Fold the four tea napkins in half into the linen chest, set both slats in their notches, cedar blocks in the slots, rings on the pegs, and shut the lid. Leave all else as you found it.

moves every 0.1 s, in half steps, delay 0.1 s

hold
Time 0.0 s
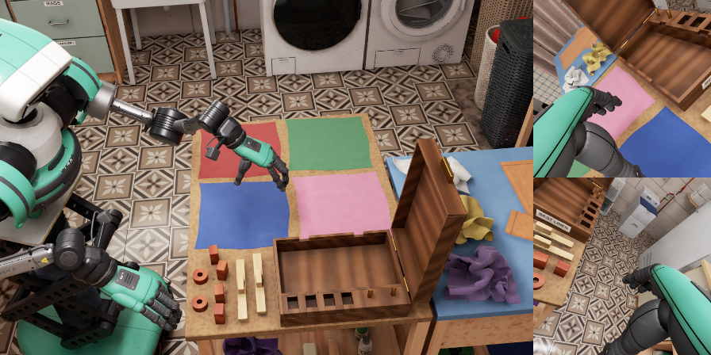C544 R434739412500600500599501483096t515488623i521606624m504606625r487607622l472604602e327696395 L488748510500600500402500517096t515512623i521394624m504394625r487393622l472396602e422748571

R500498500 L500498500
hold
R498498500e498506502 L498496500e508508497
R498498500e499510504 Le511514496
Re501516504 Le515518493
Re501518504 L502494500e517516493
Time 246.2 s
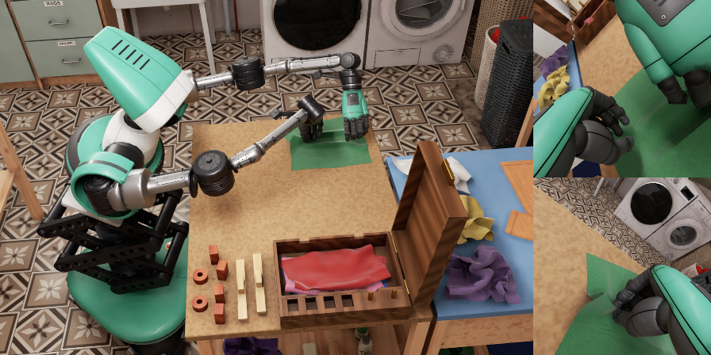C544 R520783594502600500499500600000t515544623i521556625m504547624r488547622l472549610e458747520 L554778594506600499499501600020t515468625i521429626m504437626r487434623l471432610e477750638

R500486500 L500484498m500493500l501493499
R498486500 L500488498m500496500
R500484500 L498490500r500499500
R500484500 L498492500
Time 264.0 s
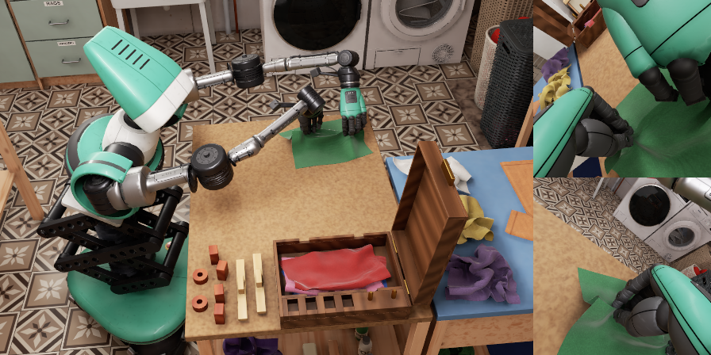C544 R520775594502600500499500600000t514545623i522556625m503547624r488547622l472549610e457743523 L552775594505600499499501600000t515461626i521450625m504452626r488453622l473451609e476748639

R496458501 L496458499
R498464500 L496462499
R498478500 L498478498
hold
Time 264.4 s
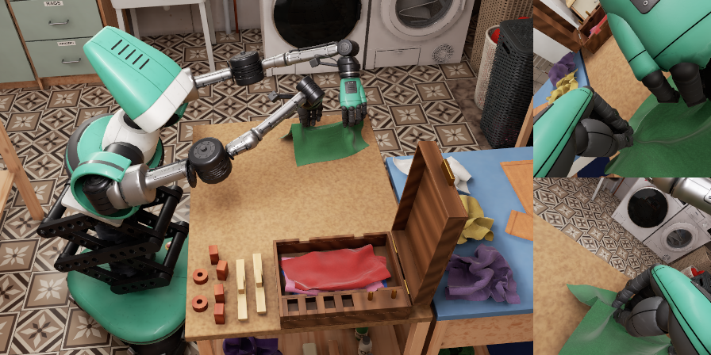C544 R520768594502600500499500600000t514545623i522556625m503547624r488547622l472549610e456740525 L552767594506600499499501600000t515461626i521450626m504452626r488453622l473451609e476744637

hold
hold
hold
hold
hold
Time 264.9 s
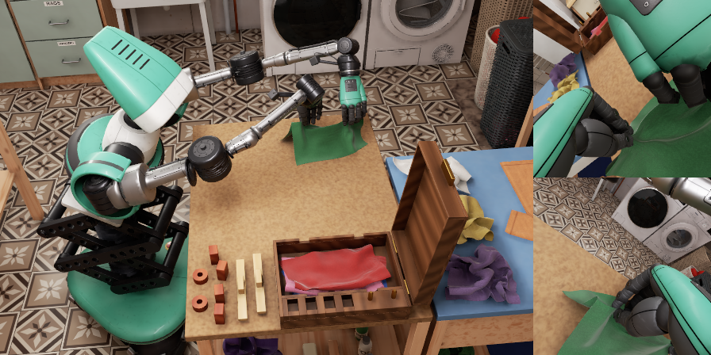C544 R520767594502600500499500600000t514545623i522556625m503547624r488547622l472549610e456740526 L552766594506600499499501600000t515460626i521450626m504452626r488453622l473451609e476744636

hold
R495488497 L497490496502500498500
R492476491500498500500e494482491 L493478493501498496500
R488468488 L490468492501498492500
R486464488500498498500 L488464490500498490500e493488528
R486460488500496498500 L488462488500498490500e491484526
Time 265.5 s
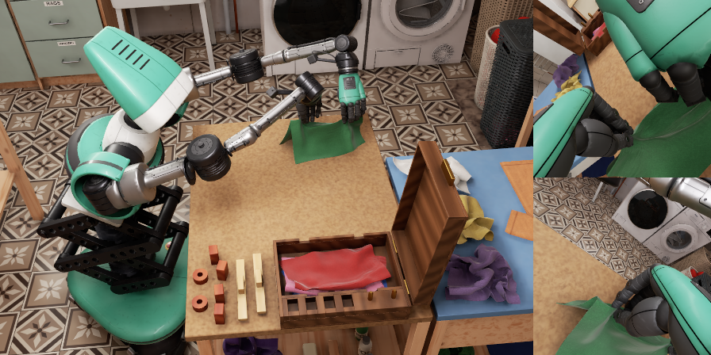C544 R518762593502600500498500600000t514545623i522556625m503547624r488547622l472549610e455736523 L551762593510600500498500600000t515460626i521450626m504452626r488453622l473451609e475742640

R485458484 L485460486502496489500
R485466472500498500500 L487468476500496490500
R487476460500498498500e497486450 L487476464501498492500
R489484451e496490444 L490484455501498492500
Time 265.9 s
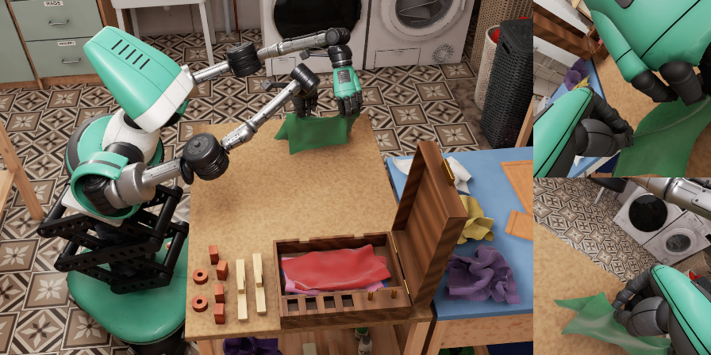C544 R516755589503600500497500600000t514545623i522556625m503547624r488547622l472549610e454733520 L548755590516599501496500600000t515460626i521450626m504452626r488453622l473451609e474740643

R491486451500498500500e497494448 L489486453501498492500
R489488453e495498452 L490488455501500492500
R490488455500498500500e494498454 L490486457499500492500
R490488457 L490488459499498492500
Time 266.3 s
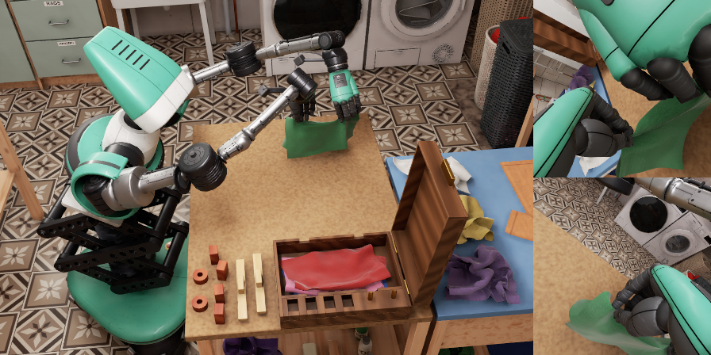C544 R514752579505600500495500600000t514545623i522556625m503547624r488547622l472549610e453732509 L547752580522598501495500600000t515460626i521450626m504452626r488453622l473451609e474739642

R491488461500498500500 L491490463501498492500
R494490467 L492492469
R495492472 L493492475499500496500
R495496485 L495494485
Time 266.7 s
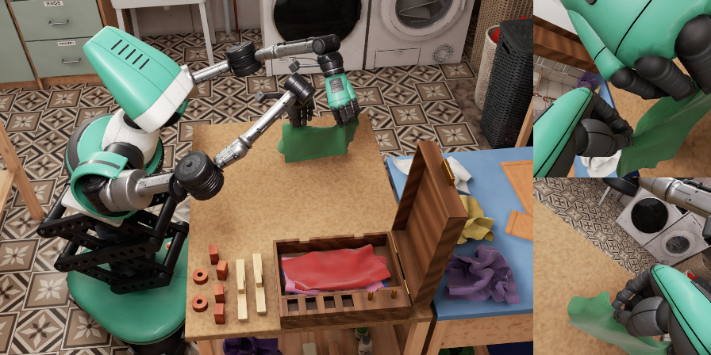C544 R512750571505600500494500600000t514546623i522556625m503547624r488547622l472549610e452732501 L545750572526596502494500600000t515460626i521449626m504452626r488453622l473451609e474738641

R497498494 L497498494500500498500
hold
hold
hold
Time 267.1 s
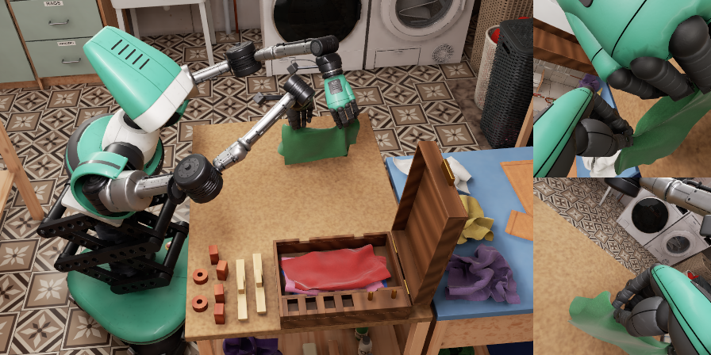C544 R511749569505600500494500600000t514546623i522556625m503547624r488547622l472549610e452732500 L544750570528596502494500600000t515460626i521449626m504452626r488453622l473451609e474738640

hold
hold
hold
hold
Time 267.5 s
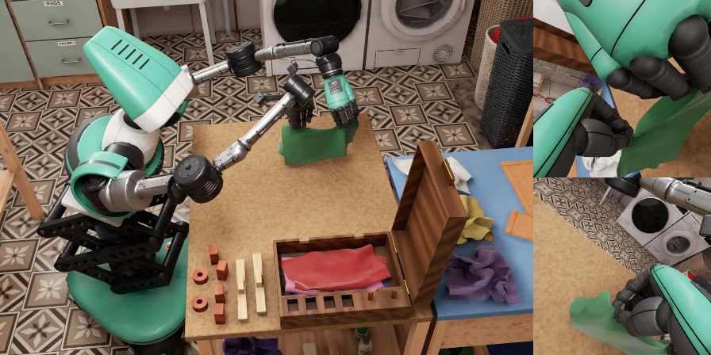C544 R511749568505600500494500600000t514546623i522556625m503547624r488547622l472549610e452732500 L544750570528596501494500600000t515460626i521449626m504452626r488453622l473451609e474738640

hold
R500500500500500498500
hold
hold
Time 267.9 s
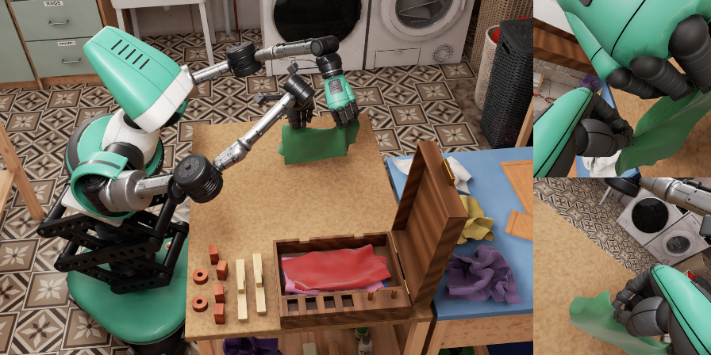C544 R512749569505600500494500600000t514546623i522556625m503547624r488547622l472549610e452732500 L544750570528596501494500600000t515460626i521449626m504452626r488453622l473451609e474738640

R498498500
hold
hold
hold
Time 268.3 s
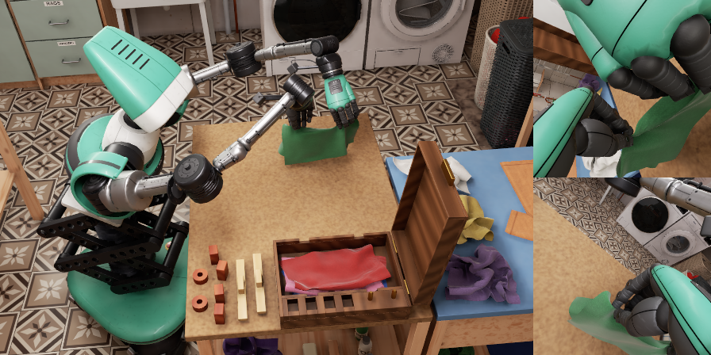C544 R511749569506600500494500600000t514546623i522556625m503547624r488547622l472549610e452732499 L544750570528596501494500600000t515460626i521449626m504452626r488453622l473451609e474738640

hold
hold
hold
hold
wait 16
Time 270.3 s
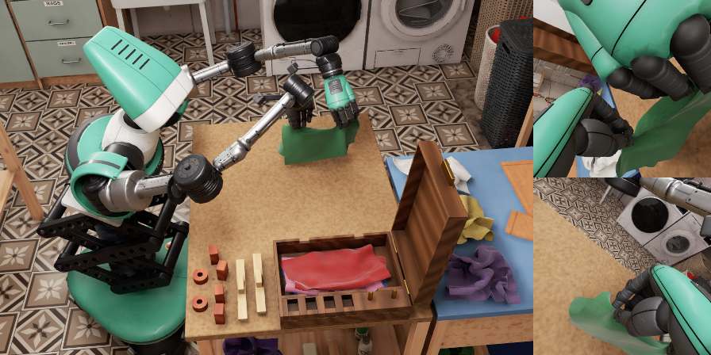C544 R511749569506600500494500600000t514546623i522556625m503547624r488547622l472549610e451732499 L544750570528596501494500600000t515460626i521449626m504452626r488453622l473451609e474738640

hold
hold
hold
hold
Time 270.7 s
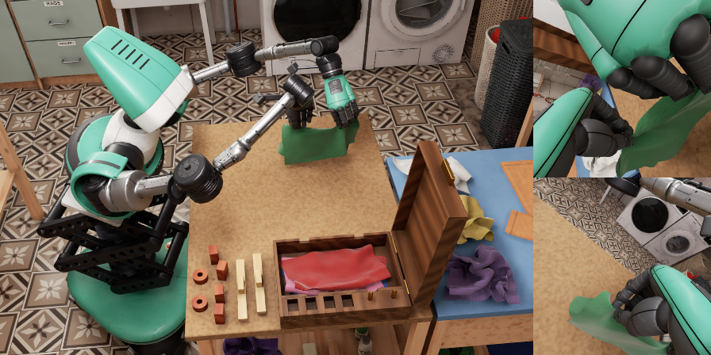C544 R511749569506600500494500600000t514546623i522556625m503547624r488547622l472549610e451732499 L544750570528596501494500600000t515460626i521449626m504452626r488453622l473451609e474738640

hold
hold
hold
R499506496 L499504496500500502500
R501512494500500502500 L501510492
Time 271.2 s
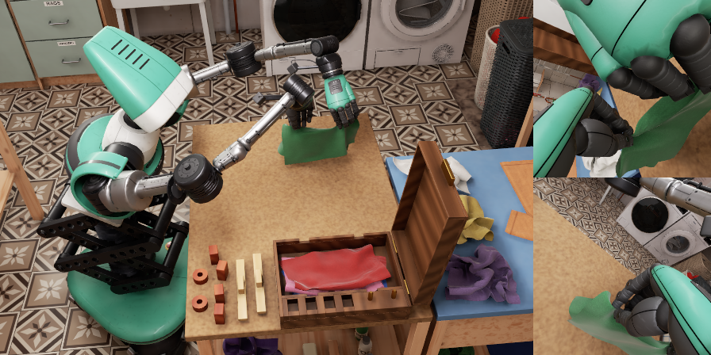C544 R511749569506600500494500600000t514546623i522556625m503547624r488547622l472549610e451732499 L544750570528596501494500600000t515460626i521449626m504452626r488453622l473451609e474738640

R500518490500502502500 L502516487500502502500
R500520490 L501518486498502502500
R500522490500502502500 L499520484499502504500
R502524489500502502500 L499522484499502504500
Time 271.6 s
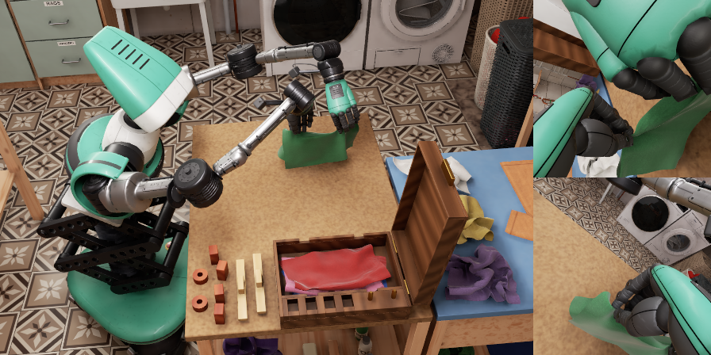C544 R512754567505600500495500600000t514546623i522556625m503547624r488547622l472549610e452735496 L545753568526597501495501600000t515460626i521449626m504452626r488453622l473451609e475740638

R501524486e497506482 L501524482499502504500
R501526484 L500526480499502504500
R499524482500502502500 L500526480501502504500
R500526480 L502528479501500504500
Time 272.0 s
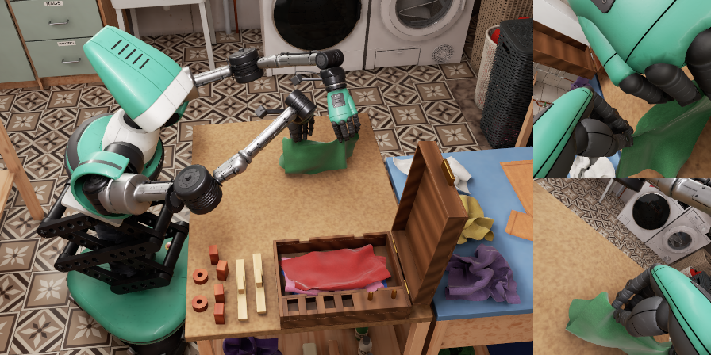C544 R512758564504600500496500600000t514546623i522556625m503547624r488547622l472549610e451736493 L545758564523597500496501600000t515460626i521449626m504452626r488453622l473451609e476742636

R500526478 L502526477501500504500
R500526478 L502528477499500506500
R500526478500498502500 L500528476499500506500
R502526475 L502528475499500504500
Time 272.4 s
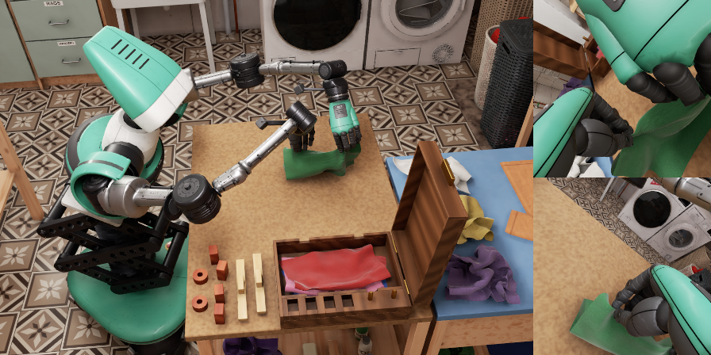C544 R512765559503600500497500600000t514546623i522556625m503547624r488547622l472549610e450740488 L545765559518598500497501600000t515460626i521449626m504452626r488453622l473451609e477745630

R501528473 L501528473501500504500
R501526473 L501528473501500506500
R499524474 L499526472499500506500
R499522474e492508479 L501524473499500506500
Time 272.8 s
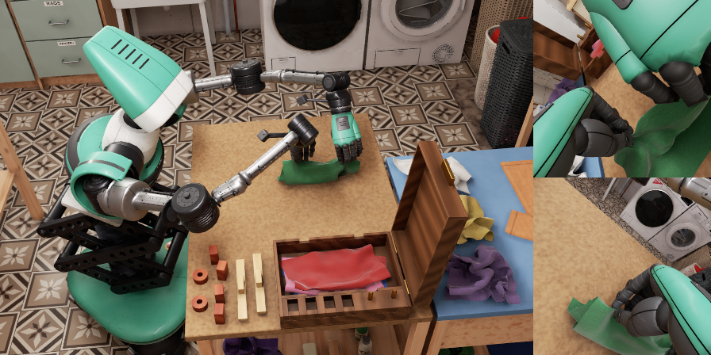C544 R512771553502600500496500600000t514546623i522556625m503547624r488547622l472549610e449744484 L545771553514599500497500600000t515460626i521449626m504452626r488453622l473451609e477747625

R500522476e492504481 L502524475499500506500e500500467
R502522475 L501524473499500506500
R499518474 L501516473
R499518474 L499518474501500504500
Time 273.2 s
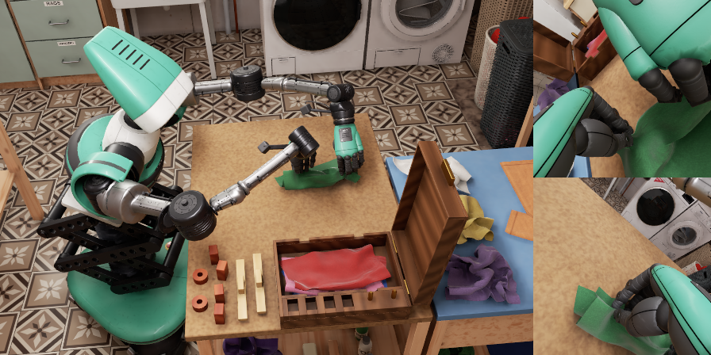C544 R513775549502600501496500600000t514546623i522556625m503547624r488547622l472549610e448745481 L546776548510600499497501600000t515460626i521449626m504452626r488453622l473451609e477747619

R502514475 L501516473
R502512475 L501514473500500502500
R500512478 L502512475500500502500
R498510480 L500510478500500502500
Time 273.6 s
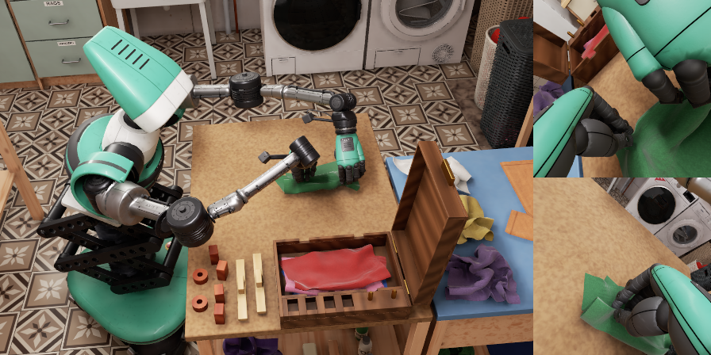C544 R513779543502600501496500600000t514546623i522556625m503547624r488547622l472549610e446748477 L546780542507600500497501600000t515460626i521449626m504452626r488453622l473451609e476748608

R498508480 L500510480500500502500
R499508484 L499508486
R501504492 L498504490
hold
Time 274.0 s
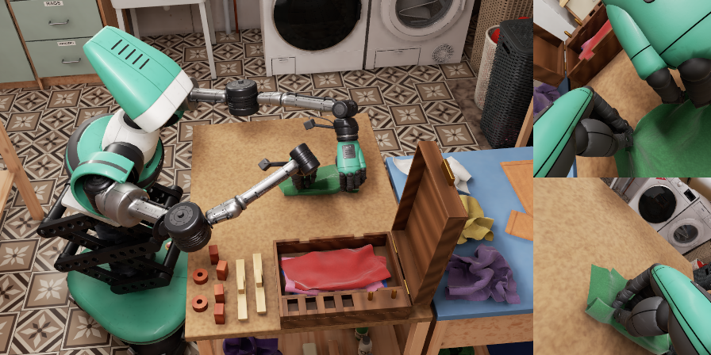C544 R513781539502600501496499600000t514546623i522556625m503547624r488547622l472549610e445749475 L546782538506600500497500600000t515460626i521449626m504452626r488453622l473451609e473748601

hold
hold
hold
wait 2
L500500500498500502500
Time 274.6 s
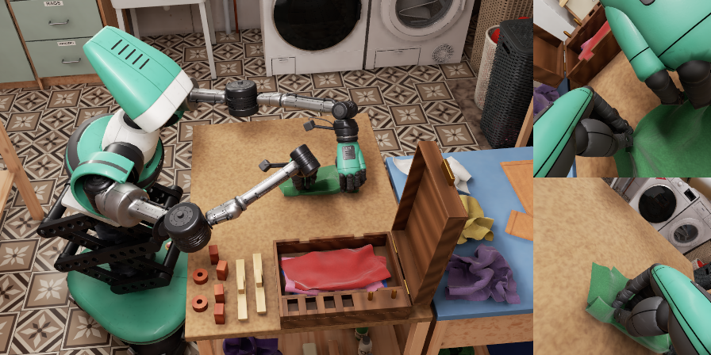C544 R513781539502600500496500600000t514546623i522556625m503547624r488547622l472549610e445749475 L546782538506600500497500600000t515460626i521449626m504452626r488453622l473451609e473747601

Le494498491
L498498498500500500500
hold
L500498502
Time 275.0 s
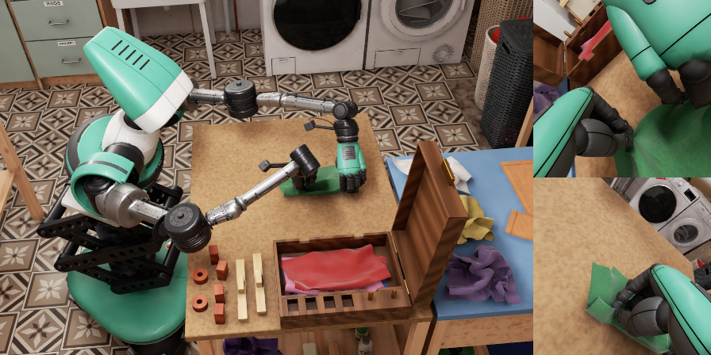C544 R513781539502600500496500600000t514546623i522556625m503547624r488547622l472549610e445749475 L546782538505600499497501600000t515460626i521449626m504452626r488453622l473451609e473747600

hold
hold
hold
hold
Lt502479492i499509496m500505497r500499500l499499500
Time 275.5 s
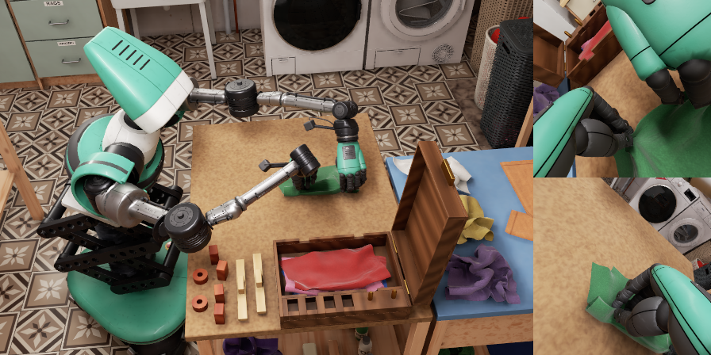C544 R513781539502600500496500600000t514546623i522556625m503547624r488547622l472549610e445749475 L546782538505600499496501600000t515460626i521449626m504452626r488453622l473451609e473747601

Lt501493497i500497500m500493500r499489501l497490502
Lt501516500i500479502m500480501r499477502l497476502
Lt501527499i500470500m500470501r499470500l500470500
Lt501527499i500474498m501479500r501479499l502478499
Lt500516499m501488499r501490498l502488499
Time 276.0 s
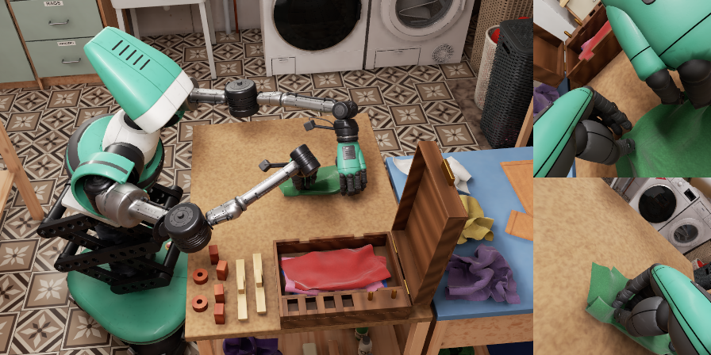C544 R513781539502600500496500600000t514546623i522556625m503547624r488547622l472549610e445749475 L546782538505600499497501600025t515473626i521432628m503433627r487431624l470429611e473747601

Lm500493498r501494499l502494499
Li500498500m500495499
hold
hold
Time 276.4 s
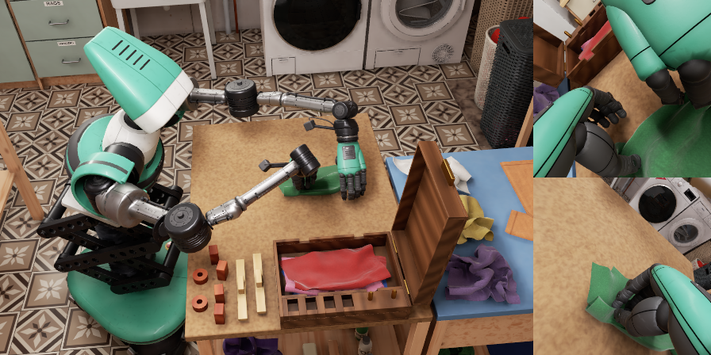C544 R513781539502600500496500600000t514546623i522556625m503547624r488547622l472549610e445749475 L546782538505600499497501600055t515489625i521418625m504418625r488417622l473415609e473747601

hold
L500498500
L500496500
L498494500
L499492504e497496492
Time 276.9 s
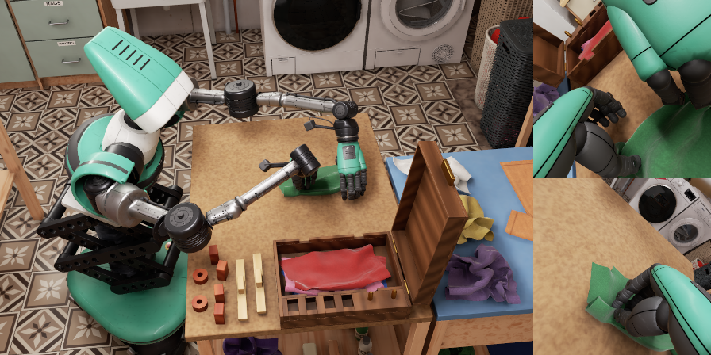C544 R513781539502600500496500600000t514546623i522556625m503547624r488547622l472549610e445749475 L546782538505600499496501600056t515489625i521418625m504418625r488417622l473415609e473747599

L499488506e499494492
L499486506e498494500
L499488504e503496508
L500494502e503498508
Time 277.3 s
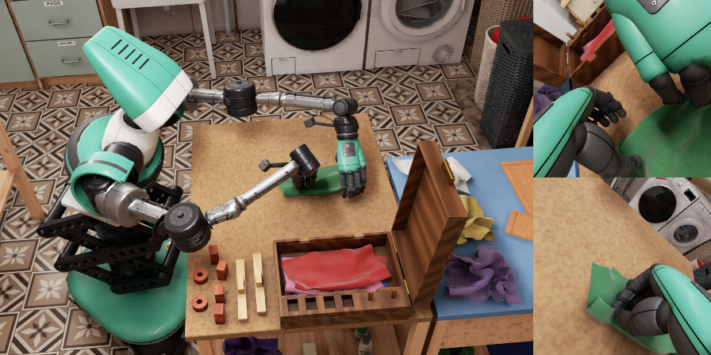C544 R513781539502600500496500600000t514546623i522556625m503547624r488547622l472549610e445749475 L546779539506600499496501600056t515489625i521418625m504418625r488417622l473415609e473746600

Le501498504
hold
hold
hold
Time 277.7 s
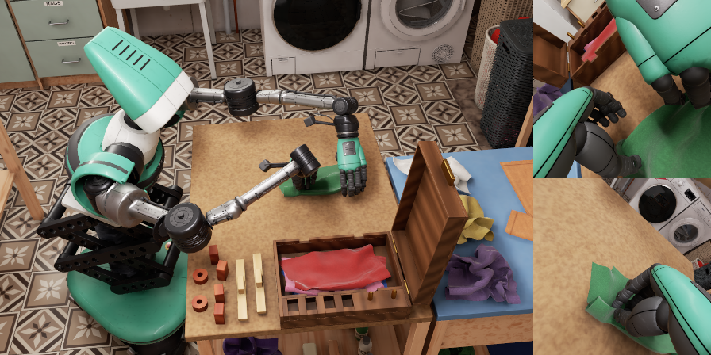C544 R513781539502600500496500600000t514546623i522556625m503547624r488547622l472549610e445749475 L546779539506600499496501600056t515489625i521418625m504418625r488417622l473415609e473746600

L498500502
R498500502 L499498504
R499500506 L499498506 B500498500
R499500508 L499498508 B501496500
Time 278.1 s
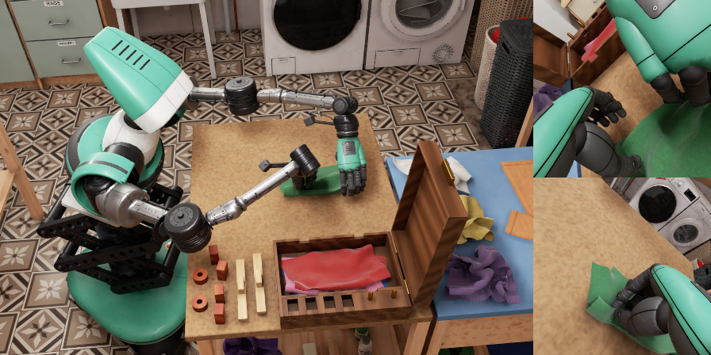C544 R513781539502600500496500600000t514546623i522556625m503547624r488547622l472549610e445749475 L546779540505600500497501600056t515489625i521418625m504418625r488417622l473415609e473746602

R500498510 L500500510 B501494500
R500500512e501492506 L500500512 B501493500
R499500516 L499498516 B502492500
R496496521 L498496521e510508535 B502491500
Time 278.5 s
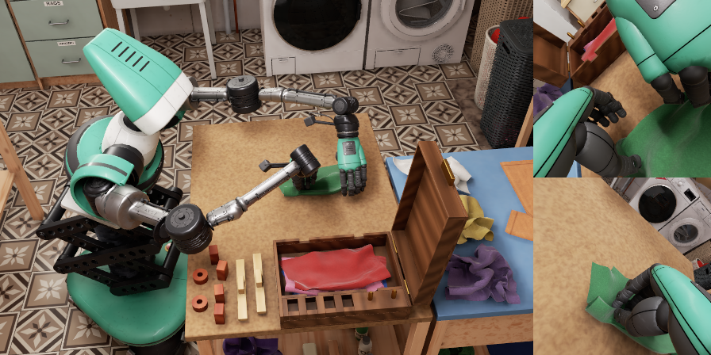C544 R513781539502600500496500600000t514546623i522556625m503547624r488547622l472549610e446748474 L546779540505600499496501600056t515489625i521418625m504418625r488417622l473415609e475746605

R498500523 L498502523e511514537 B502489500
R500500524 L500502524 B502488500
R498496525 L498494525 B503487500
R497500529 L497500529 B503486500
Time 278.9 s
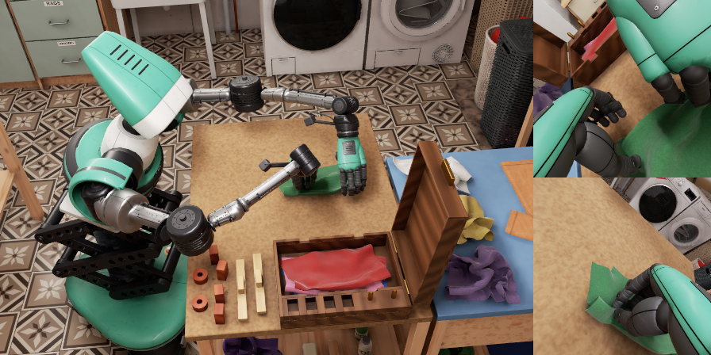C544 R513781539502600500496500600000t514546623i522556625m503547624r488547622l472549610e447748472 L546779540506600499497501600056t515489625i521418625m504418625r488417622l473415609e477748607

R499500531 L499500531 B503485500
R499500531 L499500531 B503485500
R498500531 L498498531 B503484500
R498498533 L498498533 B503483500
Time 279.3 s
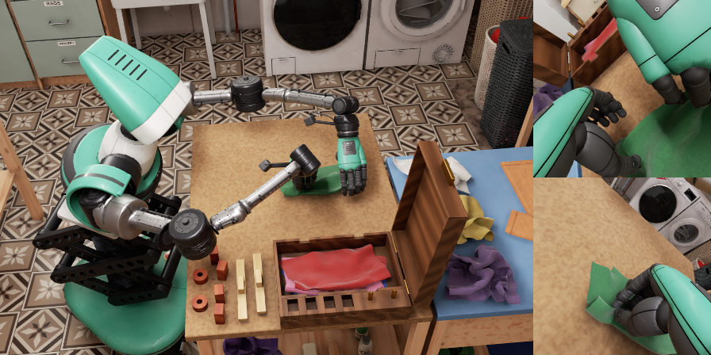C544 R513781539502600500496500600000t514546623i522556625m503547624r488547622l472549610e450748468 L546779540506600499496501600056t515489625i521418625m504418625r488417622l473415609e478749608

R498498535 L498498533 B503483501
R500498533e508490519 L498498535 B503483501
R498500535 L500498535 B504483500
R498498533 L500500535 B504484500
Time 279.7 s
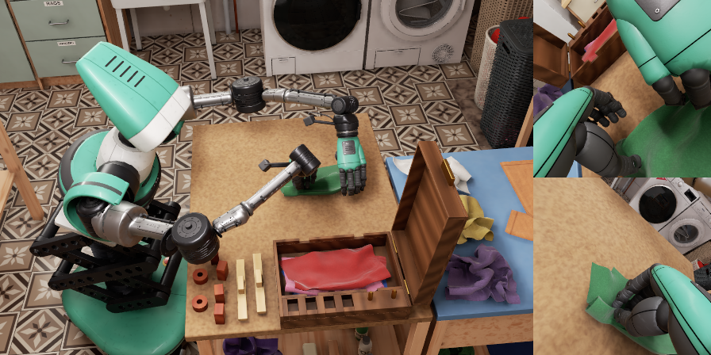C544 R513781539502600500496500600000t514546623i522556625m503547624r488547622l472549610e452747465 L546779540506600499496501600056t515489625i521418625m504418625r488417622l473415609e478750608

R500500533 L498500533e497498529 B503484500
R500500533 L498500533e495496529 B503484500
R496498531 L498496531 B503484500
R499498529 L499500529 B503485500
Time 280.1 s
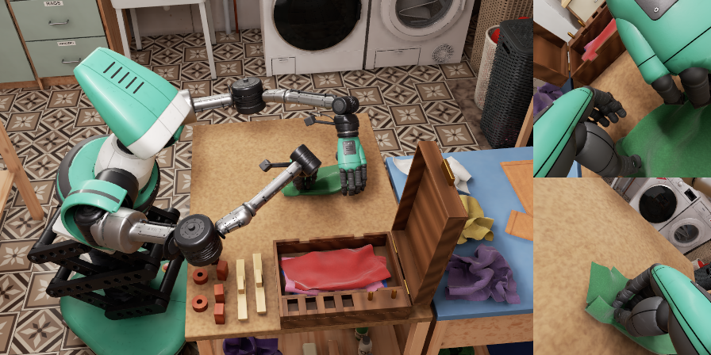C544 R513781539502600500496500600000t514546623i522556625m503547624r488547622l472549610e453746463 L546779540506600499496501600056t515489625i521418625m504418625r488417622l473415609e477750608

R501498528 L499500529 B503486500
R499498527 L499498527 B503487500
R496500525 L498500525 B502488500
R498500521 L498498521 B502489500
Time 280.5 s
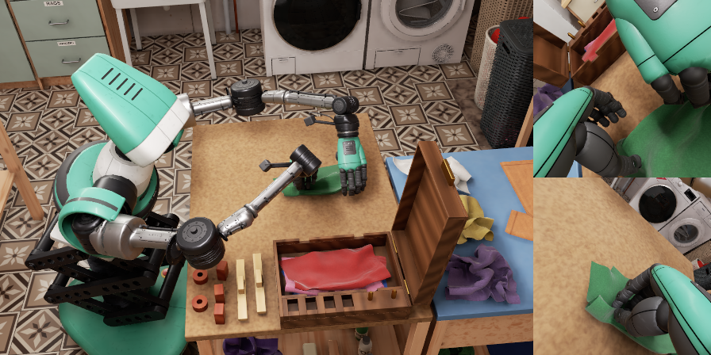C544 R513781539502600500496500600000t514546623i522556625m503547624r488547622l472549610e455746461 L546779540506600499496501600056t515489625i521418625m504418625r488417622l473415609e477751606

R500498520 L497498519 B502490500
R499498518 L499500518 B502492500
R499500514 L501500514 B501493500
R498500511 L500498512 B501495500
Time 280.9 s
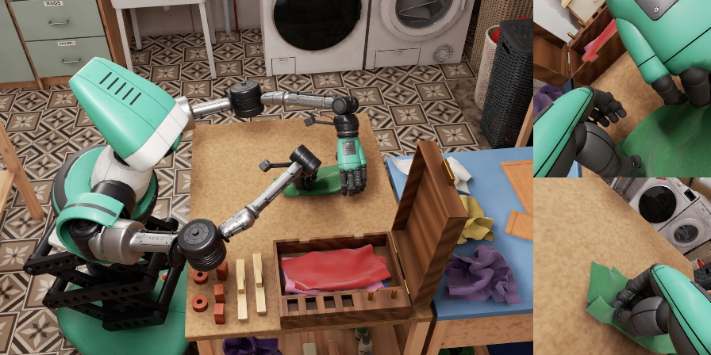C544 R513781539502600500496500600000t514546623i522556625m503547624r488547622l472549610e456746460 L546779539505600499496501600056t515489625i521418625m504418625r488417622l473415609e476751605

R499498506 L497498509 B501496500
R499498504
R501500504 L500500502
hold
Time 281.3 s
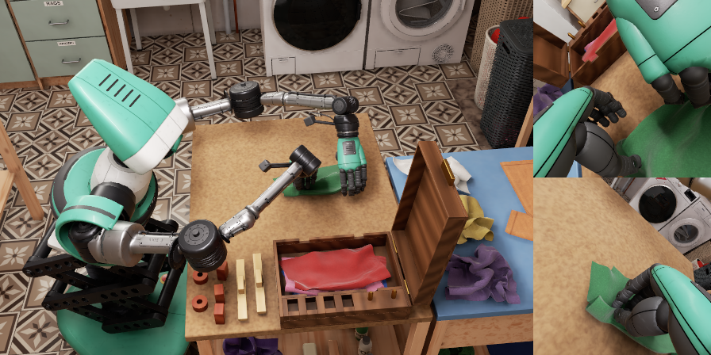C544 R513781539502600500496500600000t514546623i522556625m503547624r488547622l472549610e456746459 L546779539505600499496501600056t515489625i521418625m504418625r488417622l473415609e476751604

hold
hold
L500490502
L501482506
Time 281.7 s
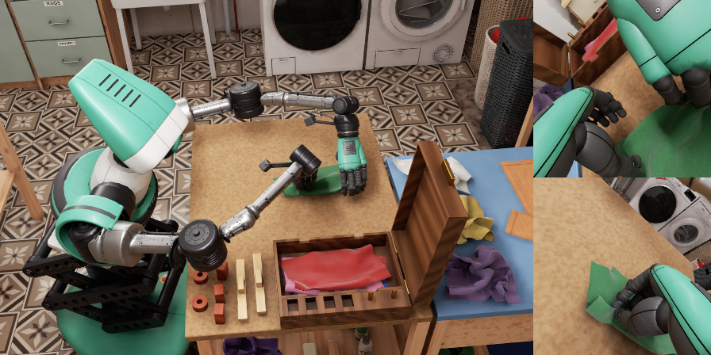C544 R513781539502600500496500600000t514546623i522556625m503547624r488547622l472549610e456746459 L546778540505600499496501600056t515489625i521418625m504418625r488417622l473415609e476751604

L502474510
L504472513
L506472519
L508474523
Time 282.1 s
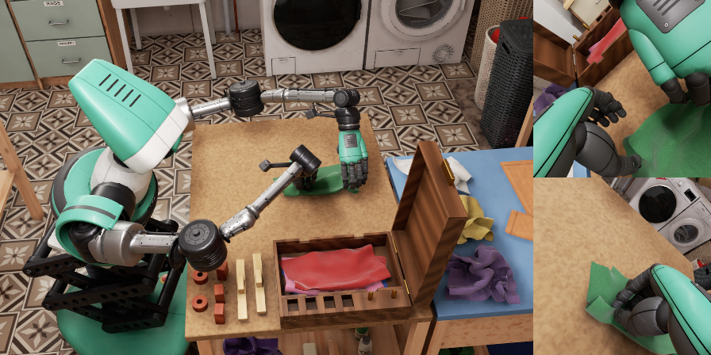C544 R513781539502600500496500600000t514546623i522556625m503547624r488547622l472549610e456746459 L547774542505600499496501600056t515489625i521418625m504418625r488417622l473415609e476749603

L509478525
L508478523
L506480521
L503484518
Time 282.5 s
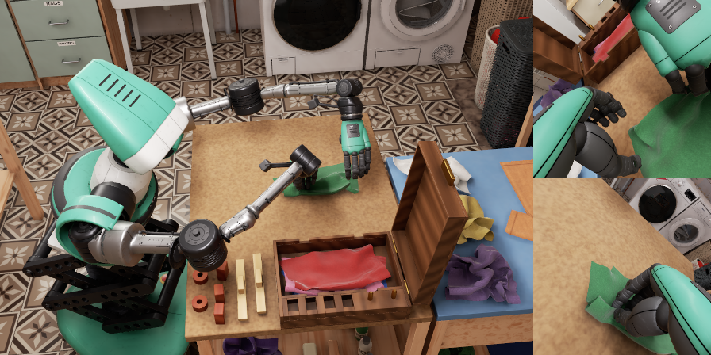C544 R513781539502600500496500600000t514546623i522556625m503547624r488547622l472549610e456746459 L549769547506600499496501600056t515489625i521418625m504418625r488417622l473415609e476747602

L502492512
hold
hold
hold
hold
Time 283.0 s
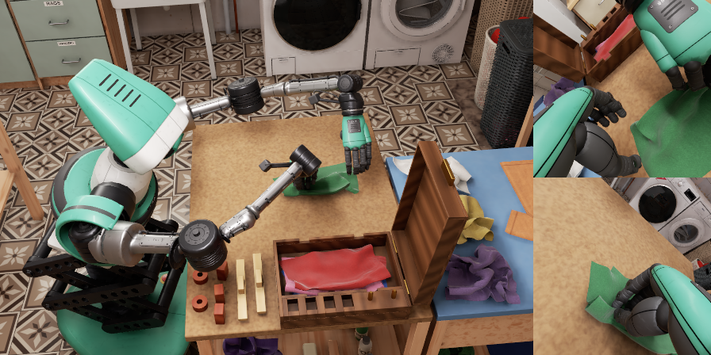C544 R513781539502600500496500600000t514546623i522556625m503547624r488547622l472549610e456746459 L549768549506600499496501600056t515489625i521418625m504418625r488417622l473415609e476746601

hold
L500498498
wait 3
L497502496502498502500t500494500i500505500m500505500r500505500l500504500
L497506492506496501500
